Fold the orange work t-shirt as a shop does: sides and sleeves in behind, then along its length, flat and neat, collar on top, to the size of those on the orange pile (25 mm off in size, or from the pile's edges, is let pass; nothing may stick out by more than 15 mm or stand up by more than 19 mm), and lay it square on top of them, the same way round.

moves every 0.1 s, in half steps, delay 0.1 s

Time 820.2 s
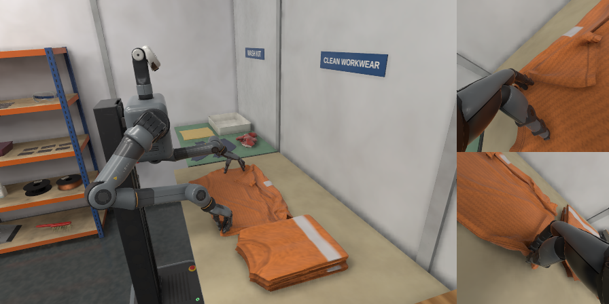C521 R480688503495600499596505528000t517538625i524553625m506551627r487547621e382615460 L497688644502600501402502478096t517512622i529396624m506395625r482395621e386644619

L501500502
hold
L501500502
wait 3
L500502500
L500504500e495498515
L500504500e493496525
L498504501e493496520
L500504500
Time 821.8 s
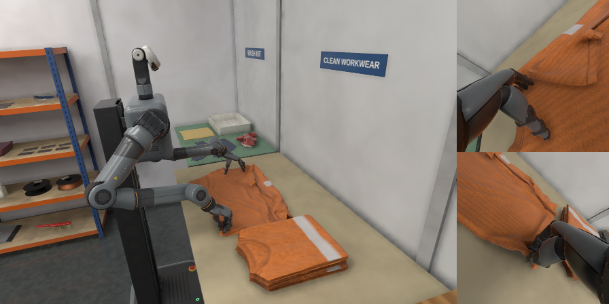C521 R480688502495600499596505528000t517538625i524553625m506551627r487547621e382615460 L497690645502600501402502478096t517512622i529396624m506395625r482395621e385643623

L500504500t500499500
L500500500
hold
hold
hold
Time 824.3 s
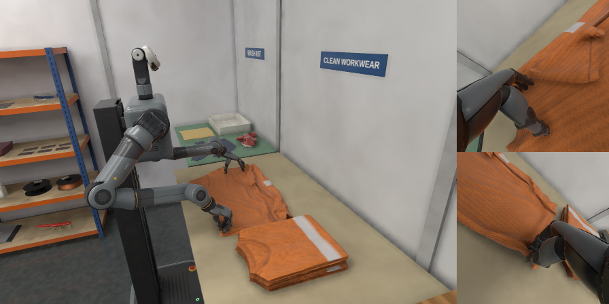C521 R480688502495600499596505528000t517538625i524553625m506551627r487547621e382615460 L496690648502600501402502478094t518506623i529396624m506395624r482395621e384643625

L496502517
L497502514
L496502512m500500501
L498502512
L497502510
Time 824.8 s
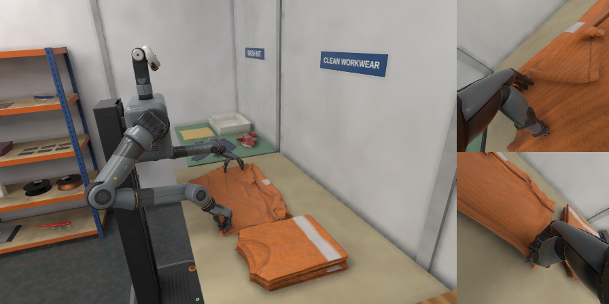C521 R480688502495600499596505528000t517538625i524553625m506551627r487547621e382615460 L495690651502600501402502478095t518507623i529396624m506395625r482395621e384642627

Lt498499500
hold
L501502502m500501499
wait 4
Lt500499501
Lm500500501
Lt500499500
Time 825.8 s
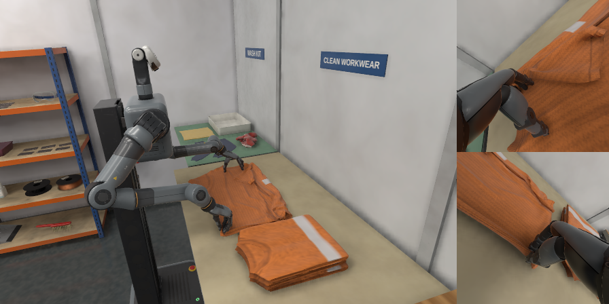C521 R480688502495600499596505528000t517538625i524553625m506551627r487547621e382615460 L495690652502600501402502478095t517506623i529396624m506395624r482395621e384642627

Lt500500499
hold
hold
Lt500499501
hold
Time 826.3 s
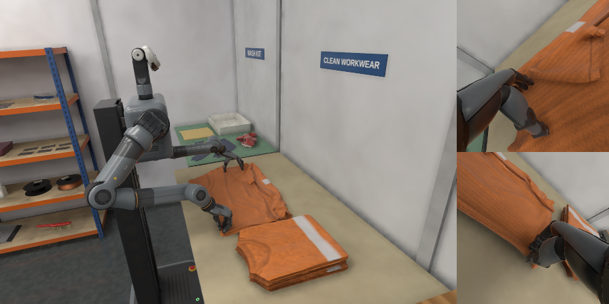C521 R480688502495600499596505528000t517538625i524553625m506551627r487547621e382615460 L495690652502600501402502478095t517507622i529396624m506395625r482395621e384642627

Lm500501500
hold
Lt499500500
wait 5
Lm500500499
hold
hold
hold
Lm500500501
hold
hold
Lt500500499
hold
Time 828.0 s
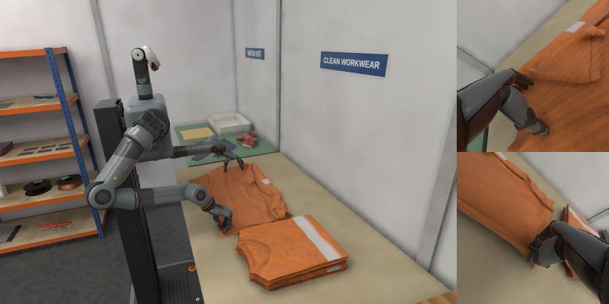C521 R480688502495600499596505528000t517538625i524553625m506551627r487547621e382615460 L495690652502600501402502478094t517506623i529396624m506395625r482395621e384642627

hold
hold
Lt500500501
hold
hold
hold
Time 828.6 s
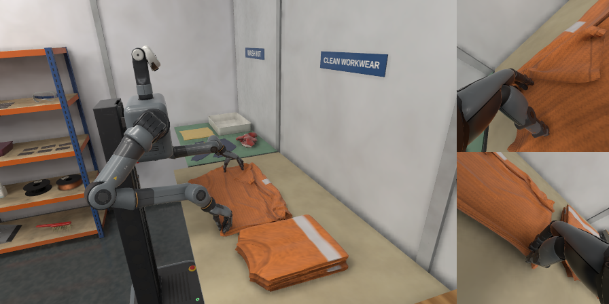C521 R480688502495600499596505528000t517538625i524553625m506551627r487547621e382615460 L495690652502600501402502478095t518507623i529396624m506395625r482395621e384642627

R499500509
R497498519
R496498521
R497498520
R497500520
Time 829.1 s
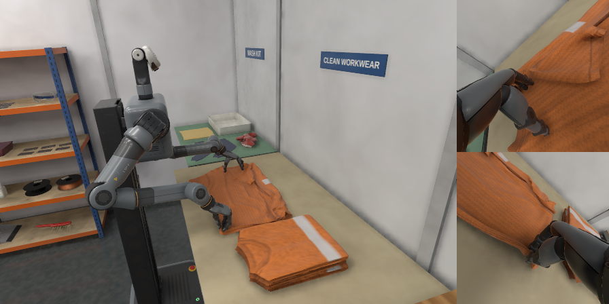C521 R480688505495600499596505528000t517538625i524553625m506551627r487547621e381616462 L495690652502600501402502478095t518507623i529396624m506395625r482395621e384642627

R497500520 Lm500500499
hold
R500498504
hold
Lm500500501
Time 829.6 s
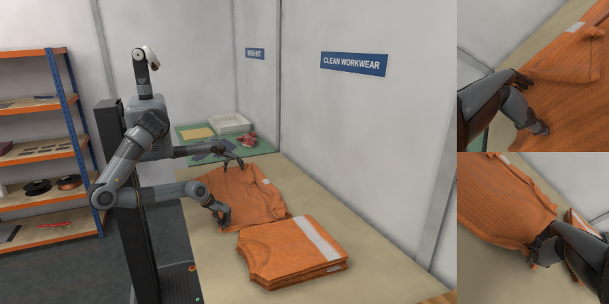C521 R479687509495600499596505528000t517538625i524553625m506551627r487547621e381618464 L495690652502600501402502478095t518507623i529396624m506395624r482395621e384642627

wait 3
Lt499500500
hold
hold
L499502503
L498502505
L497502510
L498502512
L496502512
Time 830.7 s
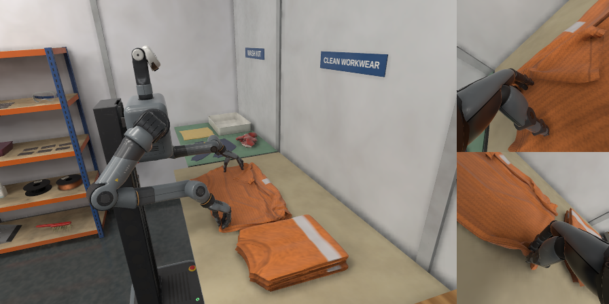C521 R479688509495600499596505528000t517538625i524553625m506551627r487547621e381618464 L495690653502600501402502478095t517507623i529396624m506395625r482395621e384642628

L495502515
L495502515
L495502515
L496502517
L496502517
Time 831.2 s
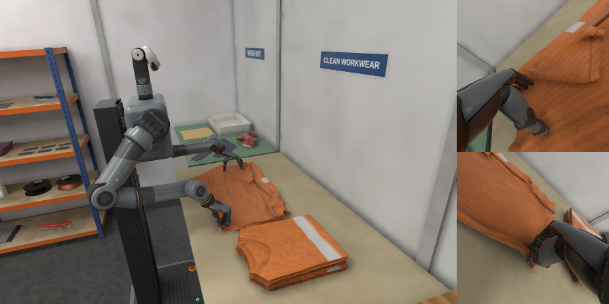C521 R479687509495600499596505528000t517538625i524553625m506551627r487547621e381618464 L494690657502600501402502478095t517507623i529396624m506395625r482395621e383642629

L496502512
L497502510m500500499
L497502510
hold
hold
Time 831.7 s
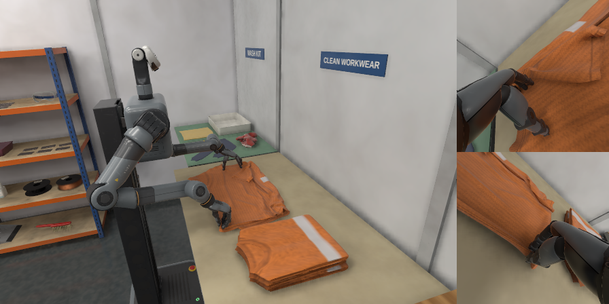C521 R479687509495600499596505528000t517538625i524553625m506551627r487547621e381618464 L493690660502600501402502478095t518507623i529396624m506395624r482395621e383641631

Lm500500501
hold
hold
hold
hold
hold
hold
Lm500501500
hold
hold
hold
hold
Lt498499500
hold
hold
hold
hold
hold
hold
hold
hold
Lt499499500
hold
hold
hold
hold
hold
hold
hold
hold
hold
hold
Lt500499500
hold
hold
Lm500499500
Lt499500500m500499500
Lm500500499
Lm500501500
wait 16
Lm500500501
hold
Lm500501501
hold
hold
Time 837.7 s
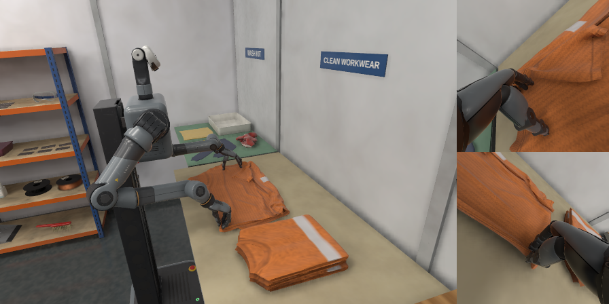C521 R479687509495600499596505528000t517538625i524553625m506551627r487547621e381618464 L493690660502600501403502478095t517506623i529396624m506395625r482395621e382641631

hold
Lm500500499
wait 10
Lm500501501
hold
hold
Lm500501500
hold
hold
hold
hold
hold
hold
hold
hold
hold
L501480497500508500500t499490502i499508501m500505500r500505500
L501458491498516501500t499485501i499513501m500511500r501510500
L502456488500520500500i499512500m500512500r501511500
L503466486500520500500t500491500i499510500m500512500r501511500
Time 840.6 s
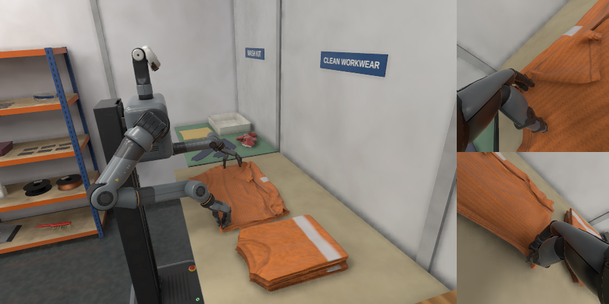C521 R479688509495600499596505528000t517538625i524553625m506551627r487547621e381618464 L493685659502600500401502484079t517498624i528404625m506401625r483401621e382640634

L503478481498522501500t500491500i499510500m500512500r501511500
L504488479498526501500t500489500i499511500m500512500r501511500
L505494474499528503500t500491500i499510500m500512500r501511500
L505494470500528504500t500492500i499511500m500512500r501512500
L506494465501530504500t500497499i500503499m500502499r501508500
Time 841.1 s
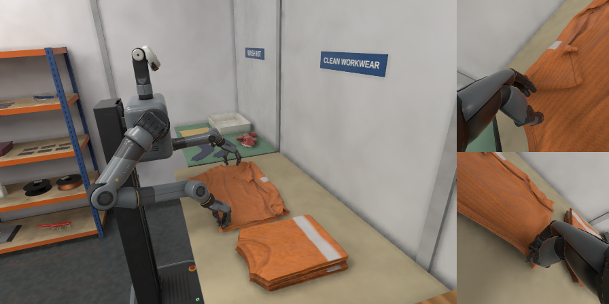C521 R479687509495600499596505528000t517538625i524553625m506551627r487547621e381618464 L494680653500600500400500509042t517481624i526423625m506422625r485421621e383636643

L506496465501532502500t500501500i500502500m500502500r500502500
L506498465499530503500t500500499i500502500m500501500r500503499
L504498468500528504500t501494499i500506500m500504500
L504498473501526502500t500498500i500502500m500502500
L506498476500522500500t500498500i500502500r500501500
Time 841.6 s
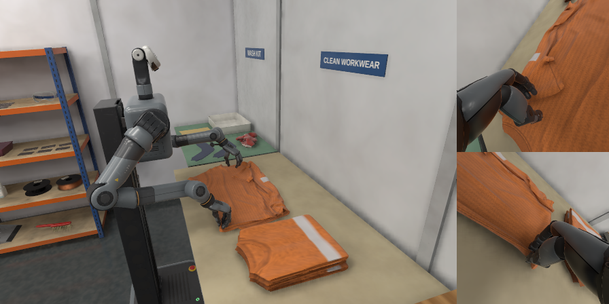C521 R479687509495600499596505528000t517538625i524553625m506551627r487547621e381618464 L495679644497600501407497536031t517477623i526430625m506427625r485428621e387634649

L504502479500520500500t500501500i500499500m500501500
L503506481500518500500t500501500
L504512483498516501500
L505518485500516500500
L506522487500514500500
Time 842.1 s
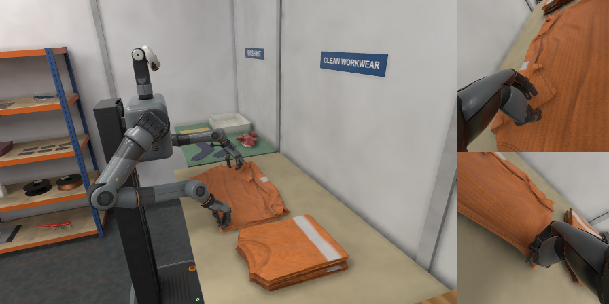C521 R479687509495600499596505528000t517538625i524553625m506551627r487547621e381618464 L496681639497600502415497552032t517477623i526429625m506429624r485429621e390633651

L504526488500512500500
L502528488500512500500
L503526492500510500500
L502516495
hold
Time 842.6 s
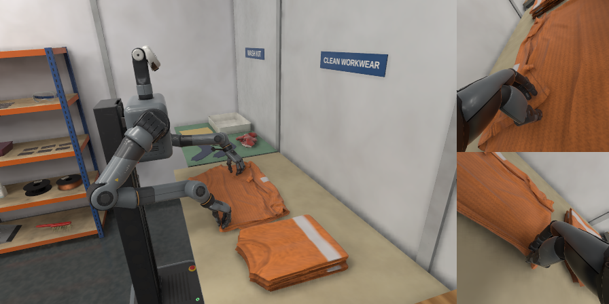C521 R479687509495600499596505528000t517538625i524553625m506551627r487547621e381618464 L498688636497600502421496561032t517477623i526429625m506429624r485429621e393633651

hold
hold
L500502500
hold
L500504500
hold
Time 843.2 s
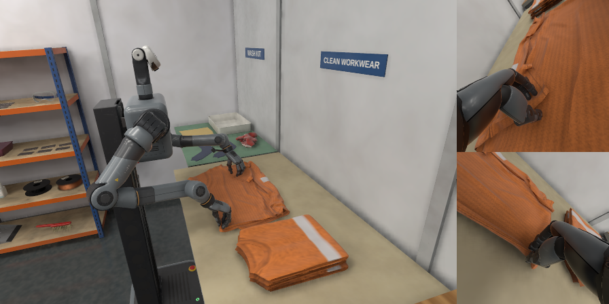C521 R479687509495600499596505528000t517538625i524553625m506551627r487547621e381618464 L498688636497600502421497561032t517477623i526429625m506429624r485429621e393633651

L500504500
hold
L500504500
L500500500
hold
hold
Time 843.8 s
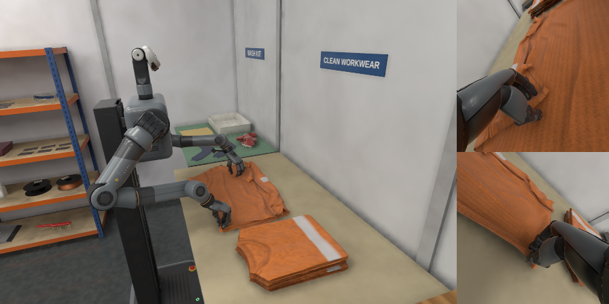C521 R479687509495600499596505528000t517538625i524553625m506551627r487547621e381618464 L498689636498600502421497561032t517477623i526429625m506429624r485429621e393634651

hold
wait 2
L500500500497500499500t500496500i500505500m500505500r500504500
L502502499496500495500
L504502499496500495500t500496500i500505500m500505500r500504500
L503500497497500497500t500497500i500505500m500505500r500504500
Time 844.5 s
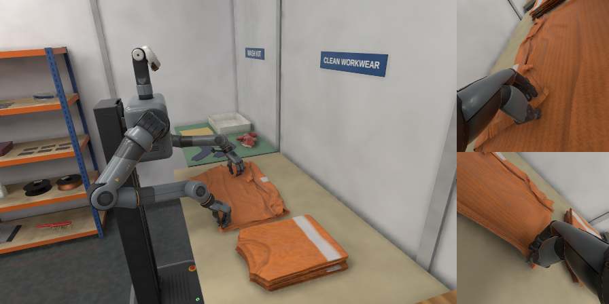C521 R479687509495600499596505528000t517538625i524553625m506551627r487547621e381618464 L498689635500600500421500561023t517474623i525434625m506434624r486433621e392634651

L503500497t500497500i500505500m500505500r500504500
L503502497t500497500i500505500m500505500r500504500
L505500496t500497500i499505500m500505500r500504500
L505500496t500496500i499506500m500505500r500504500
L504502499t500496500i499506500m500505500r500504500
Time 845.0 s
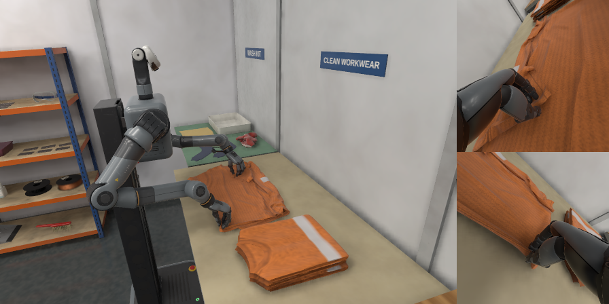C521 R479687509495600499596505528000t517538625i524553625m506551627r487547621e381618464 L499689635500600499421501561013t517470623i525440625m506440625r486438621e393634650

L504500499t500496500i499506500m500505500r500504500
L503500497t500496500i499507499m500505500r500504500
L505500496t500496500i499507499m500505500r500504500
Lt500495500i499506499m500506500r500505500
L502502499t500495500m500506500r500505500
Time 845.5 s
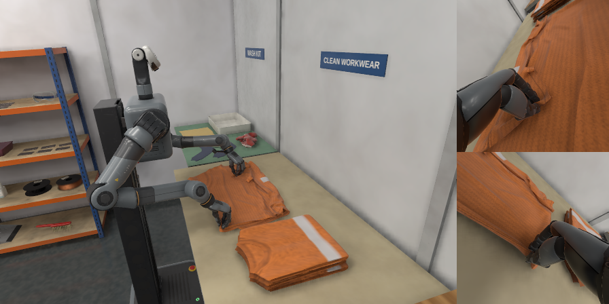C521 R479687509495600499596505528000t517538625i524553625m506551627r487547621e381618464 L500689634500600499421501561001t517465624i524449625m506447625r487445621e394634650

Lt500493500m500505499r500505500
L500500500t500494498i500504498m500503498r500505500
Lt501489496i499507497m500505497
Lt501485495i499510496m500506497
Li499509497r500501500
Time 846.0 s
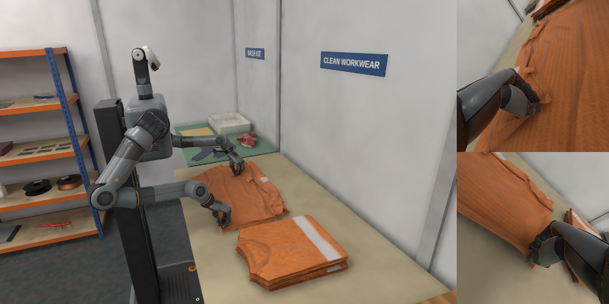C521 R479688509495600499596505528000t517538625i524553625m506551627r487547621e381618464 L500689634500600499421501561000t517465624i524449625m506450625r487452621e394634650

hold
hold
hold
L497490503499500498500
L493480505499500496500
L491476504498500494500
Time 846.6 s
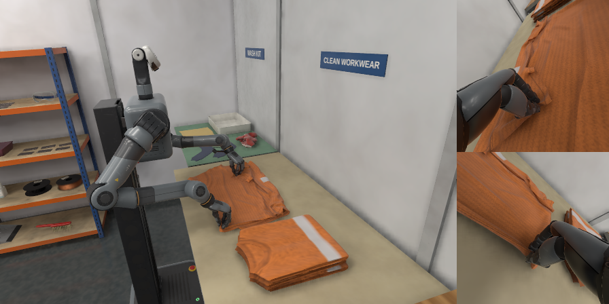C521 R479688509495600499596505528000t517538625i524553625m506551627r487547621e381618464 L500687634501600499421502561000t516465624i524450625m506450625r487452621e393634650

L490476502498498494500
L493474503496498495500
L494476502497500497500
L496488501
hold
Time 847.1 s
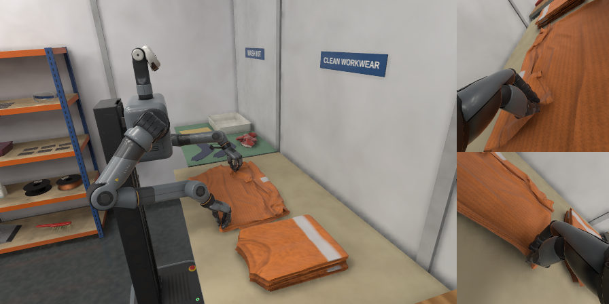C521 R479687509495600499596505528000t517538625i524553625m506551627r487547621e381618464 L498681635505600496421507561000t516465624i524450625m506450625r487452621e389633651

hold
hold
L490500497497494497500
L479500496495488493500
L474502495495486493500
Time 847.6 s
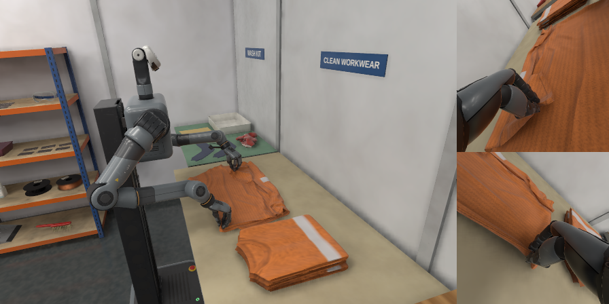C521 R479688509495600499596505528000t517538625i524553625m506551627r487547621e381618464 L496681634508600495418509557000t516465624i524450625m506450625r487452621e385633650

L479502496496488495500
L483504496496488495500
L485506495496490495500
L485506495499492496500
L486510497499492496500
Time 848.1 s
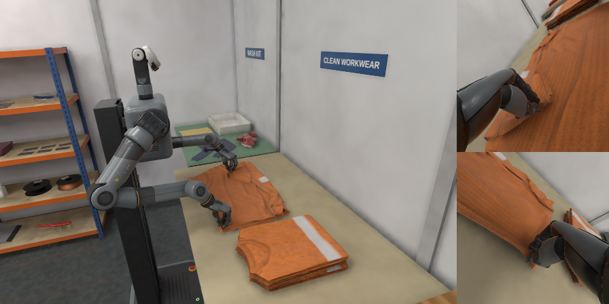C521 R479688509495600499596505528000t517538625i524553625m506551627r487547621e381618464 L492682633513599492414515549000t516465624i524450625m506450625r487452621e378634646

L488514496499492496500
L490516496499494498500
L491520495499496498500
L494522496499496498500
L495516498
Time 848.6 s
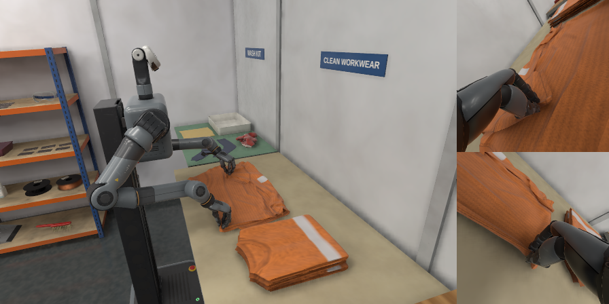C521 R479687509495600499596505528000t517538625i524553625m506551627r487547621e381618464 L489687632516598492411518543000t516465624i524450625m506450625r487452621e373635641

L498506501500498500500
L500500500
hold
hold
L498500501t501491497i500502499m500499499r500495501
L496500501501498502500t501501499i501490501m500489500r499485501
